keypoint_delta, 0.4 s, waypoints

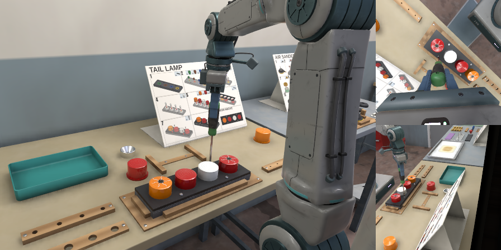R 90 279 756, 1 100 1, -17 2 -98, 31. Base. Camera 1351, 2 40 92, 100 -6 0

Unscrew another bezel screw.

R501503499476501462523499534 B500500500
